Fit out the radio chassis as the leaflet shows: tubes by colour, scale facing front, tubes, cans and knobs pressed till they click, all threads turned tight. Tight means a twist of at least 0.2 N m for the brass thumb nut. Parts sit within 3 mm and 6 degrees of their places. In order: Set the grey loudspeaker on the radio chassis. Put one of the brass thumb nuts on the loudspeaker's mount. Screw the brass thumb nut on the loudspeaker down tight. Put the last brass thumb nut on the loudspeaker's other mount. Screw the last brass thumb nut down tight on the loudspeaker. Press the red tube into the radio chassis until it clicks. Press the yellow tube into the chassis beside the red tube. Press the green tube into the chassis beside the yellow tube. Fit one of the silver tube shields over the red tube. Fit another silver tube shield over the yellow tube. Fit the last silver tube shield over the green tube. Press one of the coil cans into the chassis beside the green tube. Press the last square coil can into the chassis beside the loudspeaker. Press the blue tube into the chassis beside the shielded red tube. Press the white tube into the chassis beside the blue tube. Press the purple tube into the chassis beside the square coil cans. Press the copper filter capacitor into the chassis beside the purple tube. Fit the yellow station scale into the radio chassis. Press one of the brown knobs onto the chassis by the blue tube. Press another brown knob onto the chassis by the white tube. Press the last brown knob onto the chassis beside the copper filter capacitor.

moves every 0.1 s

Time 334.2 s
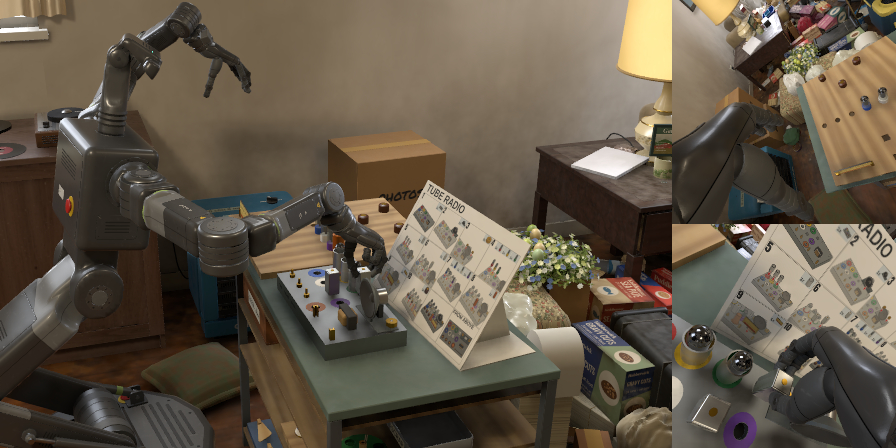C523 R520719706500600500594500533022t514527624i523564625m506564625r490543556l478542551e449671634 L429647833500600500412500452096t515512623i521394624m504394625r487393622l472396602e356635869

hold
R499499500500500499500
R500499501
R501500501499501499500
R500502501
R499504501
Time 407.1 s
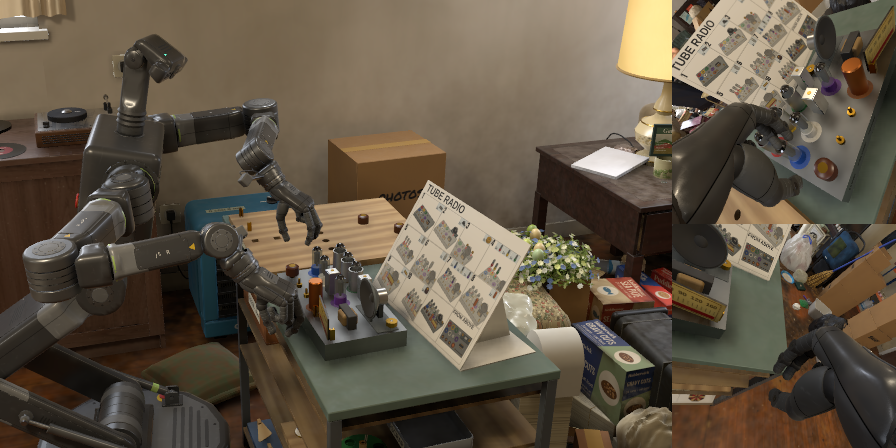C523 R476715632505600497599495489018t515530624i523563625m506563626r490540566l478539559e375672610 L480713738505600496406507533042t514483624i526424625m506426624r490459561l478460555e451664830

L532500538500494501500r500500502l501501503
L534507541500493501500i499500500r500499503
L534507541501492500500r500500502l500500502e490504520
L533507541501492500500r500500502e490502518
L534507541500493500500l500500501e491504515
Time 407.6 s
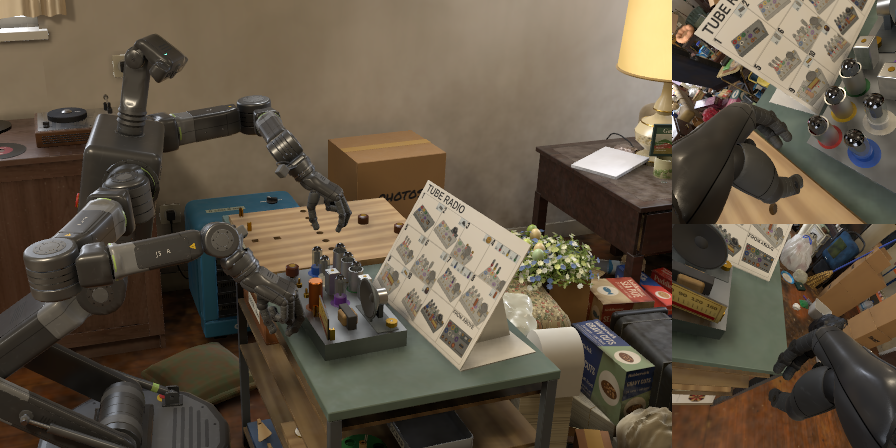C523 R476715632505600497599495490018t515530624i523563625m506563626r490540566l478539559e375672610 L500714761504600498402504519042t515482625i524424625m507425625r490459565l478461559e446666842

L534508541500493501500r500501501e493505512
L534507541501493501500r500501501
L533507540501493500500
L534507541500493500500
L534507541500493500500
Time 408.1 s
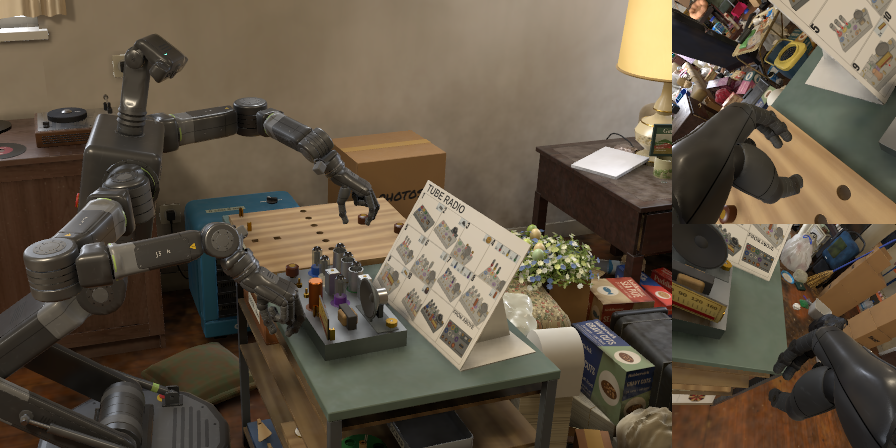C523 R476715632505600497599495490018t515530624i523563625m506563626r490540566l478539559e375672610 L519719783502600499400502507042t515482625i524424625m507425625r490460566l478461559e442669847

L534506541500492500500
L534507540501492500500e503502495
L534507540501493500500e505501492
L534506540500493500500
L533507541500493501500
